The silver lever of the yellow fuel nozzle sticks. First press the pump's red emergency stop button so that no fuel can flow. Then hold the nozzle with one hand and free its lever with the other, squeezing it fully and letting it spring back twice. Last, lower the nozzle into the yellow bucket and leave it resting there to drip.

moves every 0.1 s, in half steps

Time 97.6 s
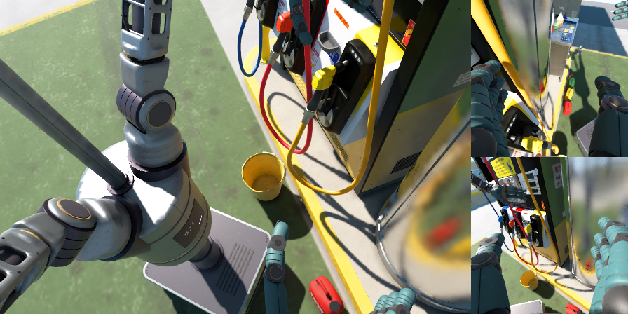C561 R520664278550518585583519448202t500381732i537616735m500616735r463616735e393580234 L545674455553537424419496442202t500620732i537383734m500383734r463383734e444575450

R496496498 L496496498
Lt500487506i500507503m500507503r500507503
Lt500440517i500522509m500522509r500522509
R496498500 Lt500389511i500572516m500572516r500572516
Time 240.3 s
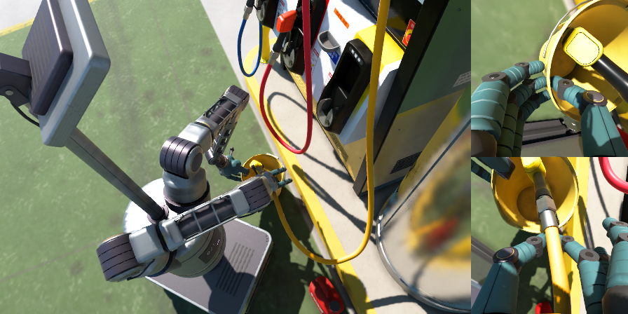C561 R475949445513591540590472533000t500489730i537624732m500511735r463624732e470772359 L432984480536593508590467473001t500514731i537477733m500485734r463494731e449805493

hold
hold
hold
hold
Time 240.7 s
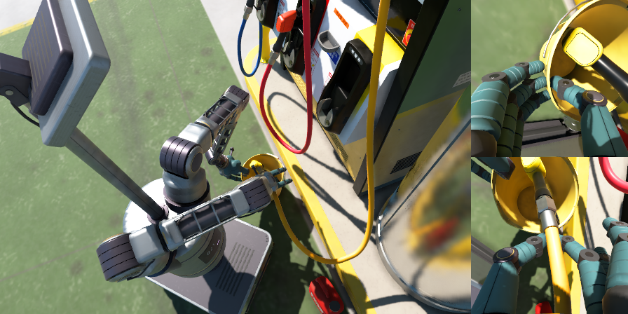C561 R475949445513591540590472533000t500489730i537624732m500511735r463624732e470772359 L432984480536593509590467473001t500514731i537477733m500485734r463494731e448805493

hold
R496492500
R493498501 L500496500
R488504501 L502496501
R487510500
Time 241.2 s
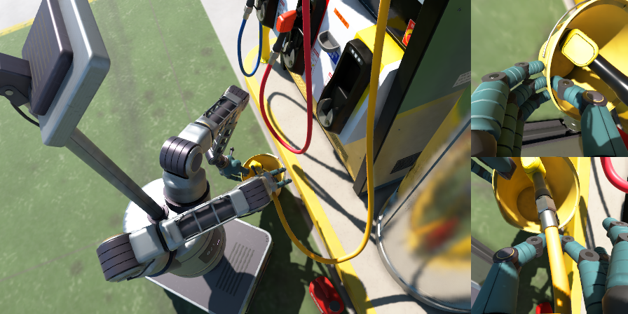C561 R474951445513591540590473533000t500489730i537624732m500511735r463624732e469773359 L432984481536593508591467473001t500515731i537477733m500485734r463495731e449805493

R483514498
R482516496 L501496498
R480516495 Lt500490496i500506499r500500501
R479518492
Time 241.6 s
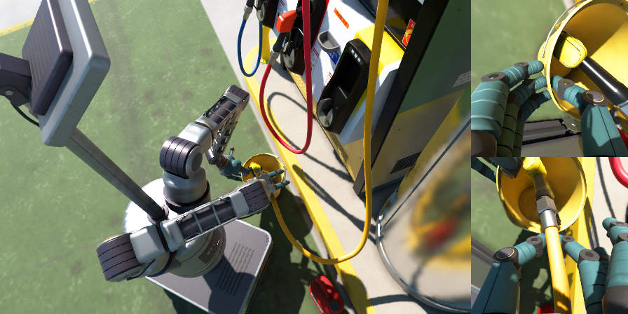C561 R471955445513591540590473533000t500489730i537624732m500511735r463624732e468779359 L432984481536593508591467473002t500515731i537476734m500485734r463495731e449804493

R474520489
R474520489
R477520488
R481520488
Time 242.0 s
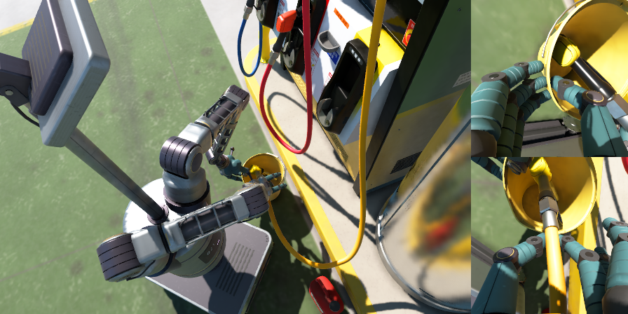C561 R466962443513591540590472532000t500489730i537624732m500511735r463624732e467785357 L432984481536593509591468473002t500515732i537476734m500485734r463495732e449804493

R486518488
R488514488e495518497
R493506483e497506501
R497504479m500462480e500502500
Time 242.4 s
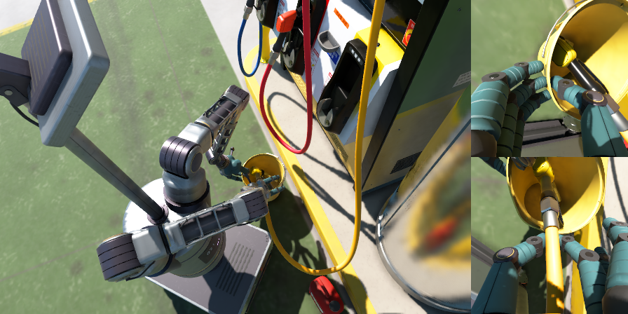C561 R464966441514591540591472532000t500489730i537624732m500510735r463624732e466789356 L432984481536593508591467473002t500515732i537476734m500485734r463495732e449804493

R500504478
R502510483
R500508491 Li500504499m500508497
hold
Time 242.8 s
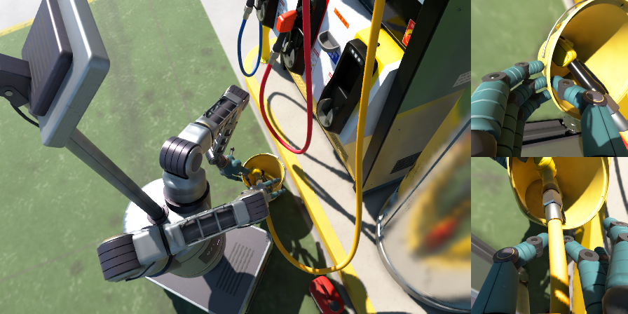C561 R464969438513590540591472532000t500489730i537624732m500510735r463624732e467791354 L432984481536593509591467473002t500515732i537476734m500485734r463495732e449804493

Rm500464480
hold
hold
Rt500515493i500490504m500471485r500491504
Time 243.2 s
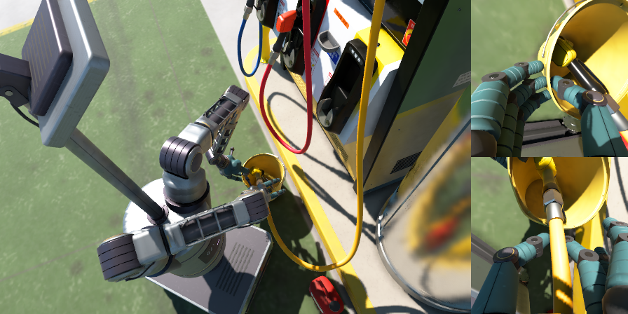C561 R464969438513591540591472532000t500489730i537624732m500510735r463624732e467791354 L432984481536593509591467473002t500515732i537476734m500485734r463495732e449804493

R501498498t500509495i500488505m500479489r500488505
R503498499t500504498i500488504m500488494r500488504
Rt500498500i500489504m500497498r500490503
Rt500498500i500509497m500498498r500509497
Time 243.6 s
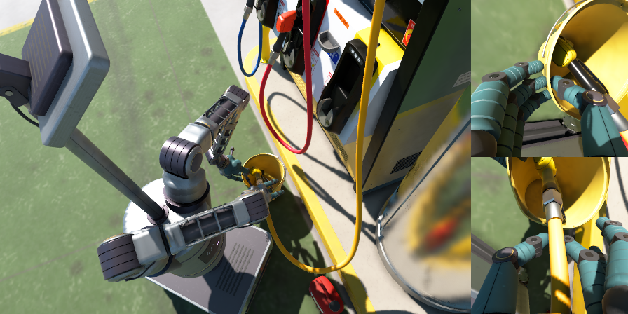C561 R464969437513591540591472532000t500487730i537610737m500511735r463610737e467791354 L432984481536593509591467473002t500515732i537476734m500485734r463495732e449804493

Rt500498500i500521492r500521492
Ri500526489r500526489
Ri500520490r500520490 Lt500491497m500507498
Ri500513493r500513493 Lt500496499i500502500m500503499
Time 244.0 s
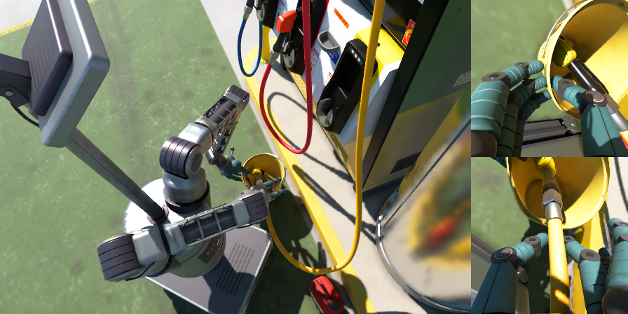C561 R465969437513591540591472532000t500485730i537632729m500511735r463633728e467791354 L432984481536593509591467473002t500515732i537476734m500485734r463495732e449804493

Ri500508495r500508495 Lt500501500i500499500m500499500r500499500
Ri500505497r500505497 Li500499500
Ri500504498r500503498 L500498500t500502500i500498500m500498500r500498500
Lt500502499i500498499m500498499r500497500
Ri500501499r500501499 Lt500505500i500495500m500495500r500494501
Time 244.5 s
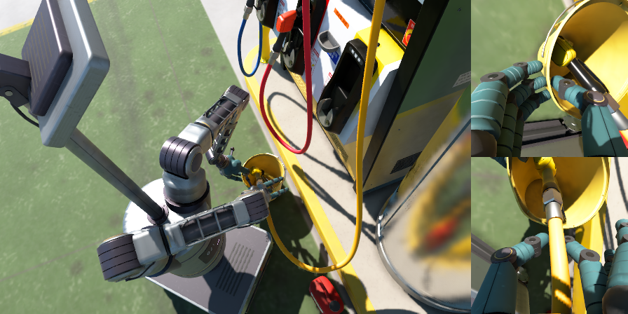C561 R464969437513591540591472532000t500485730i537645722m500511734r463644722e467791354 L432984480536593508590467472006t500517732i537474734m500483734r463494732e449805493

Rt500501500m500497499r500501499 Lt500513500i500488500m500490500r500483502
Lt500513500i500488501m500490501r500482502
Lt500509500i500494501r500486502
Li500501500r500492501
